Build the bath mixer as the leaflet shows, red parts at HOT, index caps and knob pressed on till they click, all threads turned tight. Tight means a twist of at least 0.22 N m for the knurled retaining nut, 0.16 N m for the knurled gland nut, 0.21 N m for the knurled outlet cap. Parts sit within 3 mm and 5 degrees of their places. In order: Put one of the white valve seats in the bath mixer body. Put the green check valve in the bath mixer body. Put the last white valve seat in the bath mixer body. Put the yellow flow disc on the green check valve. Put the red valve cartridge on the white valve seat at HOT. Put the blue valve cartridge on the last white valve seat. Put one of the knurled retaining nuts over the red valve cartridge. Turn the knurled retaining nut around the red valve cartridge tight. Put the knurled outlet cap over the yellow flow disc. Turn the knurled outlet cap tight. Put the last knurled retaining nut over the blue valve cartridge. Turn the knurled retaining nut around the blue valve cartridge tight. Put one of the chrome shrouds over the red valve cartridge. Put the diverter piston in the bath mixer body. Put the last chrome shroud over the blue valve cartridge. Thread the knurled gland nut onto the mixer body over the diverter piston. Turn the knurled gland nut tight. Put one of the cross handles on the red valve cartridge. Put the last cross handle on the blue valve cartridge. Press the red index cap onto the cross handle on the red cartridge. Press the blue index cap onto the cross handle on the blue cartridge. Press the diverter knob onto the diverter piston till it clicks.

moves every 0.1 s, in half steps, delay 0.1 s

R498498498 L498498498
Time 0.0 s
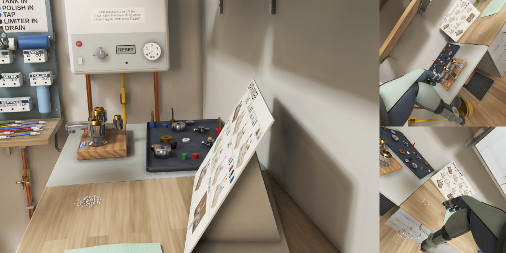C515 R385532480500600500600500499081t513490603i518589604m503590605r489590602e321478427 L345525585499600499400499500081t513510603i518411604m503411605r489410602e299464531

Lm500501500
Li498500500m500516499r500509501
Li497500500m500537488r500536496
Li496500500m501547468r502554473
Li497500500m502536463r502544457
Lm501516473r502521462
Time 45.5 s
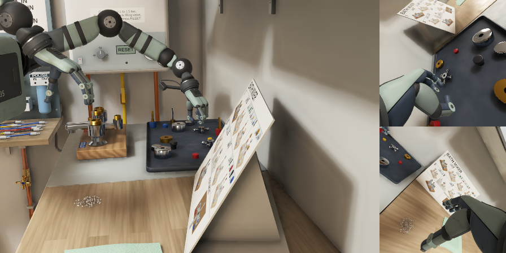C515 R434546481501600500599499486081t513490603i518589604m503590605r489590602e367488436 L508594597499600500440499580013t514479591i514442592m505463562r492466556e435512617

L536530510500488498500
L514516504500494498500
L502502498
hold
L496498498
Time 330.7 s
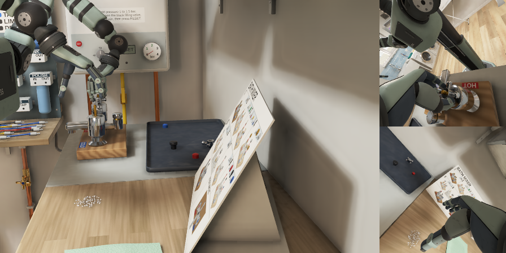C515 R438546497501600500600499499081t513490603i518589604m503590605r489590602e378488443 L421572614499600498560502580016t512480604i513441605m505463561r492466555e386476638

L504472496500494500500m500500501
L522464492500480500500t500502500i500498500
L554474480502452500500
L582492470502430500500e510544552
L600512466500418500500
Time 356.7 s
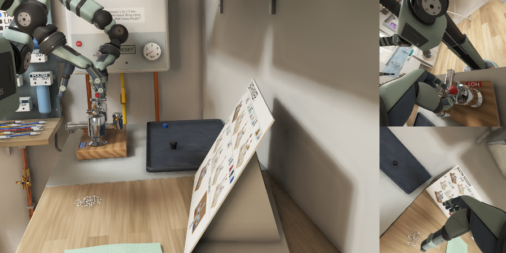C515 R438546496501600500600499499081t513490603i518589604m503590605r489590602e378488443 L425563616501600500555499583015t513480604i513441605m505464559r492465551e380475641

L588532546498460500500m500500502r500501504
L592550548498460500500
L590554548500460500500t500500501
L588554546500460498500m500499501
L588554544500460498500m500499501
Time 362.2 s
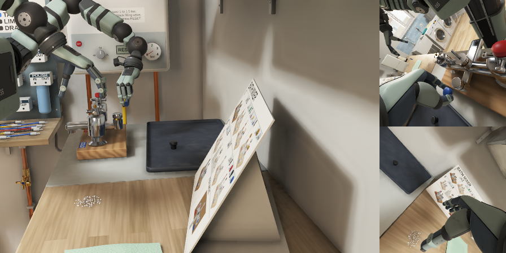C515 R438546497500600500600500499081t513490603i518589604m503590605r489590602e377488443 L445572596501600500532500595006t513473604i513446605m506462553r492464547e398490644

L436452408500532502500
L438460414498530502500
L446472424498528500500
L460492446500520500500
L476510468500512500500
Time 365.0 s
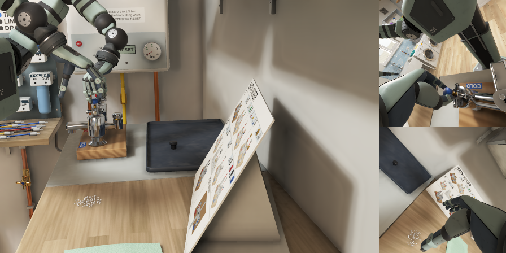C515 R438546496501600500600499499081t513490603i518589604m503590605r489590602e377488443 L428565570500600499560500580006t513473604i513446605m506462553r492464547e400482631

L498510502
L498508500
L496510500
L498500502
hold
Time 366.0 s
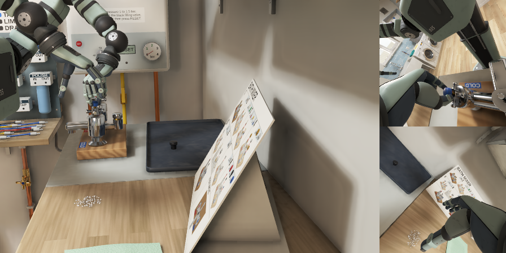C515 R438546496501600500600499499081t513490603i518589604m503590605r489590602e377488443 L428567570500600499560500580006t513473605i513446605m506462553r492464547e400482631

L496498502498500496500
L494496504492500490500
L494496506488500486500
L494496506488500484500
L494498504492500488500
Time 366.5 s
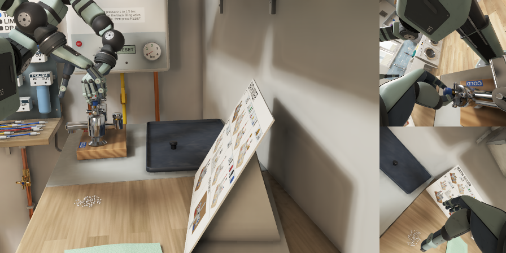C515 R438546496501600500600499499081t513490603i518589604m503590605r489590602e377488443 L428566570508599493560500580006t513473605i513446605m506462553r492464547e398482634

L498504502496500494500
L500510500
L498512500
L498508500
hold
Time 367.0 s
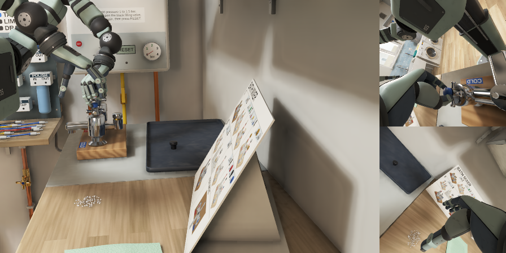C515 R438546496500600500600500499081t513490603i518589604m503590605r489590602e377488443 L428568570512599490560500580006t513473605i513446605m506462553r492464547e397482636

hold
hold
hold
Lt501483494i503516495m500500501r500500501
Lt503473487i505526488
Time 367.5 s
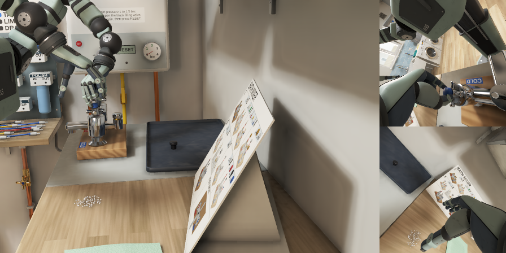C515 R438546496501600500600499499081t513490603i518589604m503590605r489590602e377488443 L428568570512599490560500580006t513473604i513446605m506462553r492464547e397482636

L498502500t504469484i506530485
L498504500
L498506500i506530484m500500499
L498510500r500500499
L498510500
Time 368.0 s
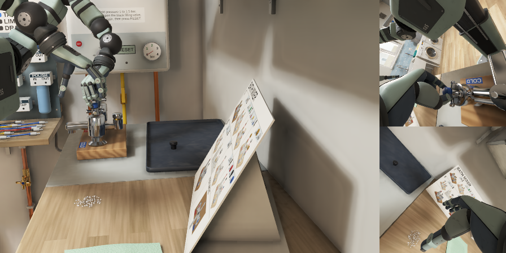C515 R438546497501600500600499499081t513490603i518589604m503590605r489590602e377488443 L428569570512599490560500580004t513471604i513447605m506462553r492464548e397483636

L498512500
L500512500
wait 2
L500506500t502477491i504521491
L498504500t500493498i501507498
L498502500t500501500i500499500
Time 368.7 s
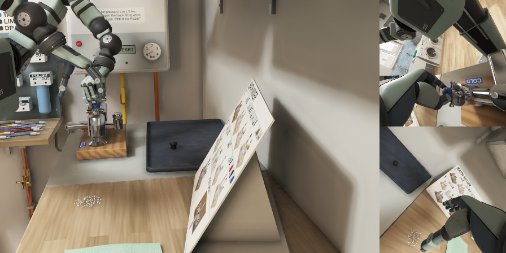C515 R438546497501600500600499499081t513490603i518589604m503590605r489590602e378488443 L428569570512599490560501580004t513472604i513447604m506462553r492464547e397483636

hold
L498502500
Lt500501500i500499500
Lt500503500i500497500
hold
L498496502t500503499
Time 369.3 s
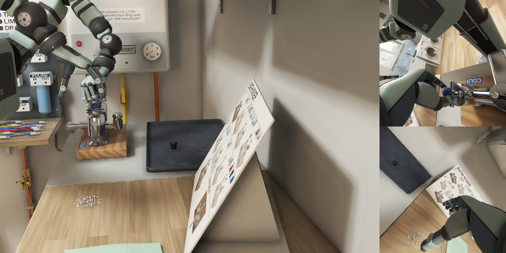C515 R438546496501600500600499499081t513490603i518589604m503590605r489590602e377488443 L428569570512599490560500580010t513476604i513444605m506462553r492464547e397483636

L498480502t500502500m500501502r500501502
L498464500t500503500m500500505r500501504
L496460500m500500505r500501505
L496464500i500500501m500500505r500501505
L498476502m500501504r500501504
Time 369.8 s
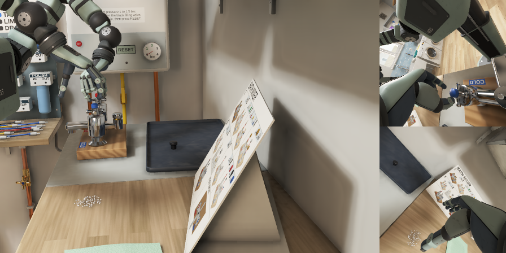C515 R438546496501600500600499499081t513490603i518589604m503590605r489590602e377488443 L428562570512599490560500580014t513479604i513442605m506463557r492465551e394481637

Lm500501503r500501504
Lm500500503
hold
hold
Lt500503501i500495501m499500504
Lt500513502i500485501m499499516
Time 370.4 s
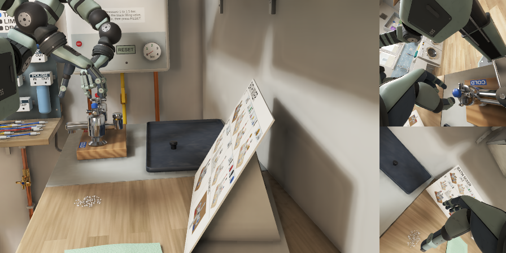C515 R438546496500600500600500499081t513490603i518589604m503590605r489590602e377488443 L428561570512599490560500580014t513479604i513442606m506463562r492466555e393480637

Lt500523501i502477500m498477536
Lt500525499i505476498m499458539
Lt500520497i505484498m500451525
Li505491498m502468507
Lm502483500
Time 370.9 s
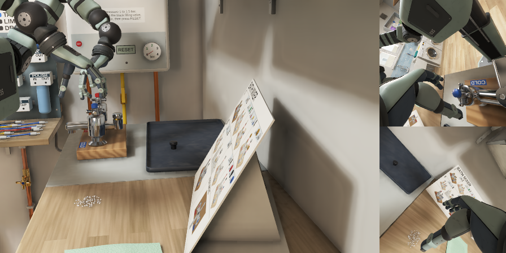C515 R438546496501600500600499499081t513490603i518589604m503590605r489590602e377488443 L428561570512599490560500580072t513506605i517414605m504427606r492466556e393480637

hold
hold
hold
L516500502500494502500t500494502i500502501m500501500
L540506504500488504500t500490502i500505501m500505500
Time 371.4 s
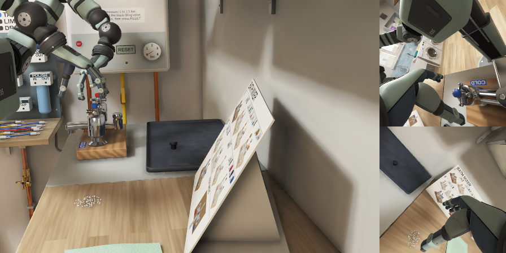C515 R438546496501600500600499499081t513490603i518589604m503590605r489590602e377488443 L428561570512599490560500580081t513511603i519412605m506411606r492466556e393480637

L568522506500482504500t500487501i500508501m500508500
L590538508502476506500t500488500i501510500m500510500
L602548510502472508500t500491500i501510500m500511500
L604552510502472506500t500491500i500510500m500511500
L604554510502470506500i500510500m500511500
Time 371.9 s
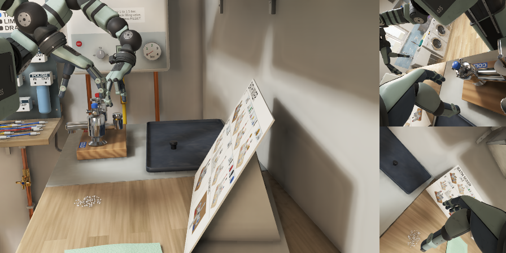C515 R438546496501600500600499499081t513490603i518589604m503590605r489590602e378488443 L448568572508599493544502590060t513495605i520424606m506422606r492466556e405488633

L604552508502470506500i500510500m500511500
L604552508504470506500t500497500i500504500m500505500
L604552508504470504500t500497500i500504500m500505500
L592550508504474504500t500497500
L576546506502478502500t500500499i500501500m500501500
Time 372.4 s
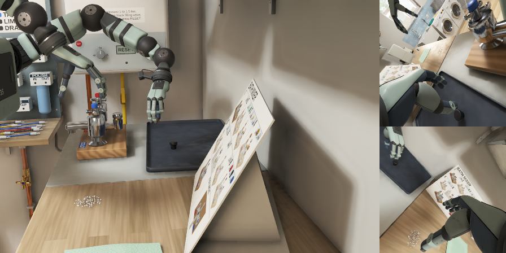C515 R438546496501600500600499499081t513490603i518589604m503590605r489590602e377488443 L477583575502600498517502599041t513488605i520435606m506435606r492466556e421507623

L550540504502484500500t500494499i500504499m500504499r500500499
L528532502502492500500t500498500i500501500m500500499r499500500
L512518502500496500500r499500500
Lm500499500r500500501
Li500499500
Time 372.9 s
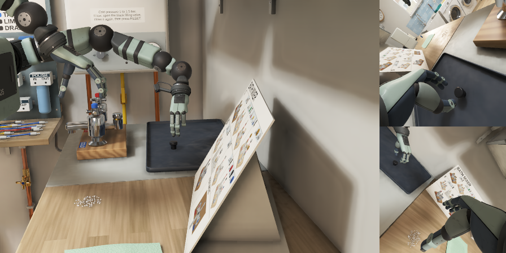C515 R438546496501600500600499499081t513490603i518589604m503590605r489590602e377488443 L490593576500600500505500600034t513484605i520438606m505437605r491466555e427521616

hold
hold
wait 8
L486516502
L478532502
L482538502
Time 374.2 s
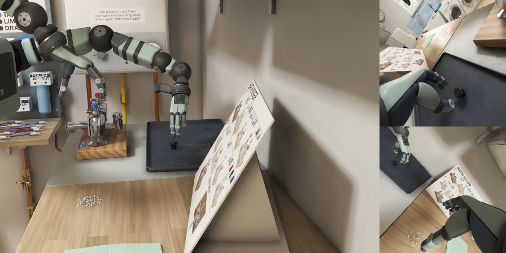C515 R438546496501600500600499499081t513490603i518589604m503590605r489590602e377488443 L489595576500600500505500600035t513485605i520437606m506437605r492466556e427521617

L490534500t500498500i500503500m500501501
L496520500t500494500i500506500m500504501
L498506500m500505500
Lt500495500i500506500m500506500
Lt500495500i500506500m500506500
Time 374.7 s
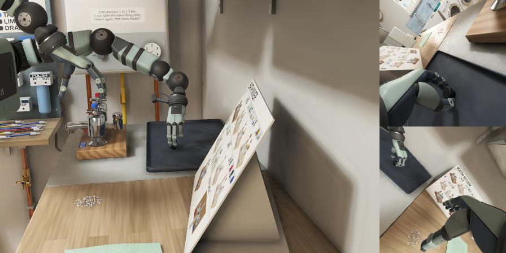C515 R438546496500600500600500499081t513490603i518589604m503590605r489590602e377488443 L487602576500600500505500600027t513480605i520441606m505440606r492466556e427524617

Lt500495500i500506500m500506500
Lt500500499i500501500m500506500
L498500502t500495499i499503499m500502499r500500499
Lt501489497i499505498m500503498r500500498
Lt501488497r500500497
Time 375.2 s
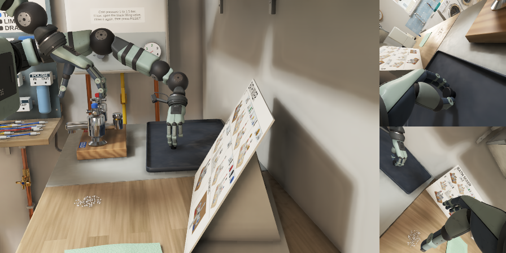C515 R438546496501600500600499499081t513490603i518589604m503590605r489590602e377488443 L487602576500600500505500600021t513479605i520446606m506446606r492466556e427524618

hold
Lm499504498r500500498
Lr500500498
Li499506498r500500498
Lr500500498
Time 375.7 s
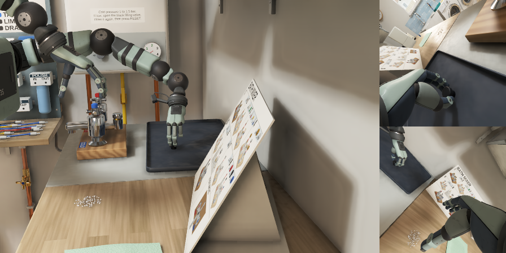C515 R438546496501600500600499499081t513490603i518589604m503590605r489590602e377488443 L487602576500600500505500600019t513477604i520445606m505445605r492466552e427524618

L494488502r500500498
L488470502t501489497r500500498
L474452508500504498500r500499498
L450438514500508500500m500505498r500499498
L428434520500512500500t501488497i499507498e464426546
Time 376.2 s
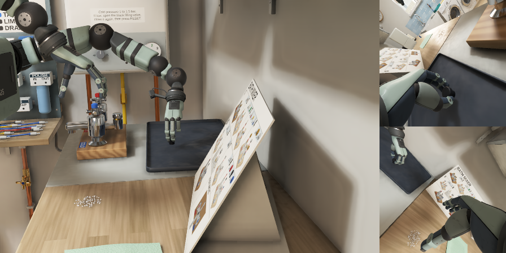C515 R438546496500600500600500499081t513490603i518589604m503590605r489590602e377488443 L485597577500600500506500600019t513477604i520446605m505445605r492466549e426518620

L412434524502514500500t501487497r500499499e454426552
L404436526502516500500r500499499e446428548
L402440526500518502500
L402442526500518502500r500499499
L402440526500516502500
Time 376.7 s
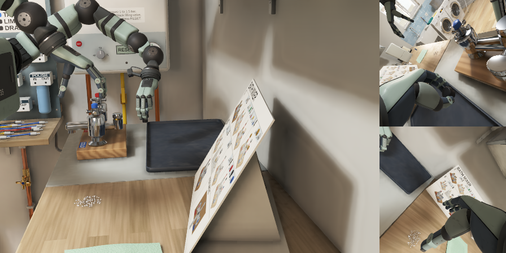C515 R438546497501600500600499499081t513490603i518589604m503590605r489590602e377488443 L462579583501600500519500598019t513477604i520446605m505445605r492464547e412497634

L400440526500516502500
L400440526500518502500
L404444526502516502500
L412452524502516502500
L428466518500514502500
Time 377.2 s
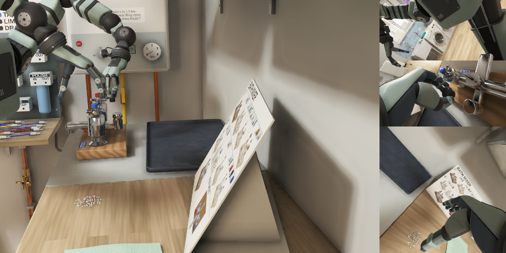C515 R438546497500600500600500499081t513490603i518589604m503590605r489590602e377488443 L436564589501600500534499594019t513477604i520446605m505445605r492464547e390483643

L450484514500508500500
L472496508500504500500
L488500504
hold
hold
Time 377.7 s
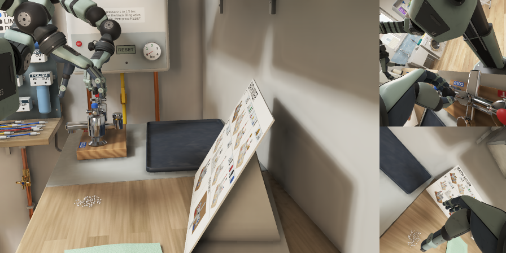C515 R438546497500600500600500499081t513490603i518589604m503590605r489590602e378488443 L424559592501600500541500591019t513477604i520446605m505445605r492464547e380480647

hold
hold
hold
hold
L498500500500500502500
L500500498502500504500
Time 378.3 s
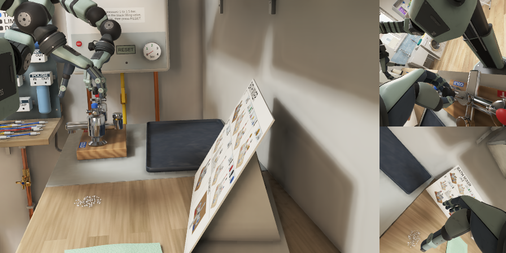C515 R438546497501600500600499499081t513490603i518589604m503590605r489590602e377488443 L424559592501600500541500591019t513477604i520446605m505445605r492464547e380480647

L502502498502500504500
L500504500500500504500
L498508500
L496510500
L496510500
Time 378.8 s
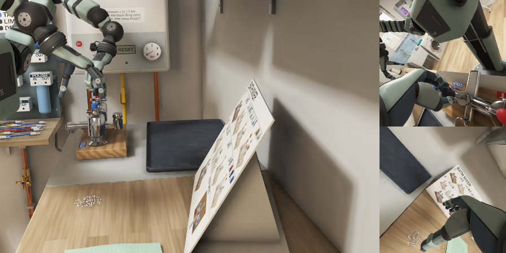C515 R438546497500600500600500499081t513490603i518589604m503590605r489590602e377488443 L424561592497600501541501591019t513477604i520446605m505445605r492464547e383481646

L498508500e508506504
L498510500
L498510500
L498508500
L498504500
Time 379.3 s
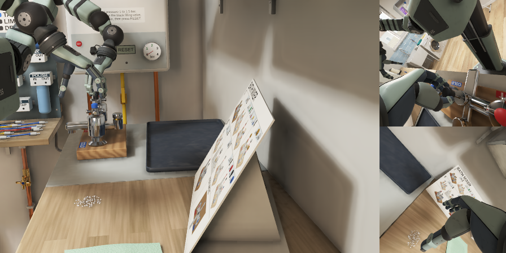C515 R438546497501600500600499499081t513490603i518589604m503590605r489590602e377488443 L424564592497600501541501591019t513477604i520446605m505445605r492464547e384482647

hold
hold
Lt500484495i498509497m500507498
L498500500t502474489i498514495m500511495r500500501
L498502500t503468486i497517494m500514494
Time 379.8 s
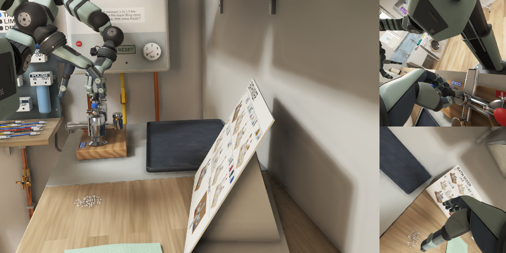C515 R438546497501600500600499499081t513490603i518589604m503590605r489590602e377488443 L424564592497600501541501591018t512477604i520446605m505445605r492464547e385482647

L498504500t504469486i497518494m500515494
L496506500i497518493m499516493
L496512502t505469485m499515493r500500499
L498516502
L498518502
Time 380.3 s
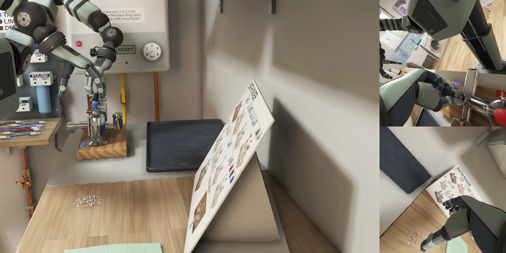C515 R438546496501600500600499499081t513490603i518589604m503590605r489590602e378488443 L424565592498600500541501591017t511476604i520446605m505446605r492464547e385482647

L498520502
hold
L498518504
hold
hold
L498512504t504475491i498513496m499511496
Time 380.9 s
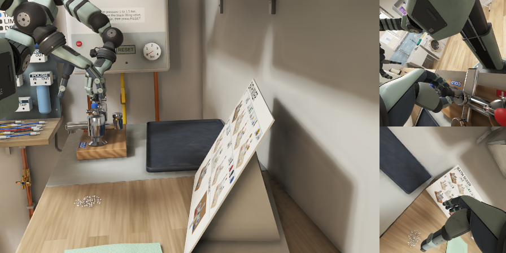C515 R438546496501600500600499499081t513490603i518589604m503590605r489590602e378488443 L424565592498600500541500591017t511476604i520447605m505446604r492464547e385482646

L498506504t501491498i499504499m500504499
L498504502t500501500i500499500m501500500
L498502502m501499500
Li500499500
Lt500500499i500499500m500499500
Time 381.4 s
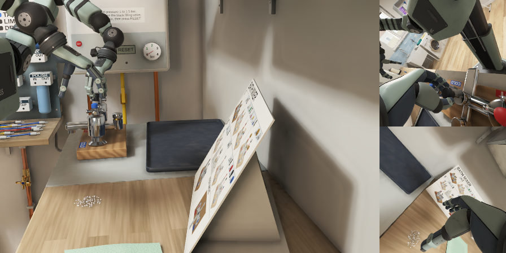C515 R438546497500600500600500499081t513490603i518589604m503590605r489590602e378488443 L424565592497600501541501591021t511479604i520445605m506445605r492464547e385482646

Lt500502500i500497500m500497500
Lt500504500i500496500m499496500
Lm499496500
Lt500502500m500498500r500501502
L496490500t501503500i500496500m500497500r500501504
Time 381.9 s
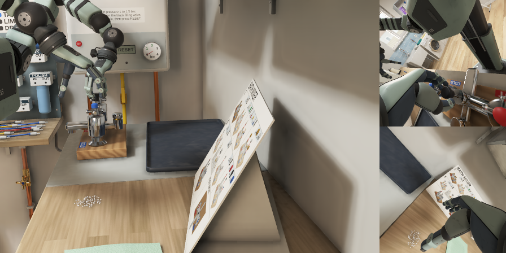C515 R438546497500600500600500499081t513490603i518589604m503590605r489590602e377488443 L424565592497600501541501591029t511482604i520441605m505441605r492464547e385482646

L496470500t501506500i500493500m500494500r500501505
L498450504500498498500t501507501i499492500m500492501r500501505
L500434512500494500500r500501504
L504424522500488500500r500501504
L508424536502480500500i500499500
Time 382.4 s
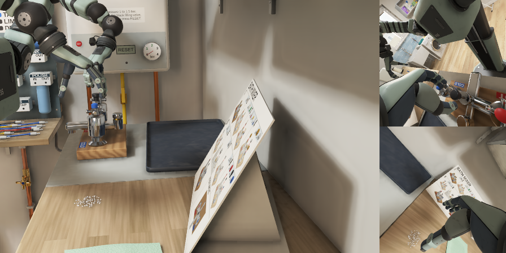C515 R438546496501600500600499499081t513490603i518589604m503590605r489590602e377488443 L425554594498600501538500592044t512489605i520433605m505433605r492466553e379480648

L508436540502478500500e464506522
L506452532500482500500e482522530
L504472522500490500500e496520522
L500488510500496500500
hold
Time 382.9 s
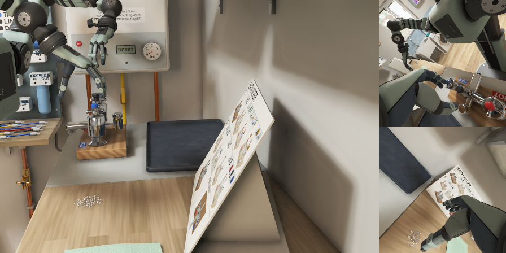C515 R438546497501600500600499499081t513490603i518589604m503590605r489590602e377488443 L427540602498600501524500597045t512490605i520432605m505432606r492466556e371483654

hold
hold
hold
hold
L498500498
hold
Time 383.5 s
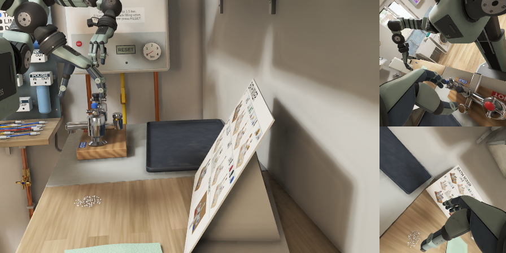C515 R438546497501600500600499499081t513490603i518589604m503590605r489590602e377488443 L427540602498600501524500597045t512490605i520432605m505432606r492466556e371483654

hold
hold
hold
hold
hold
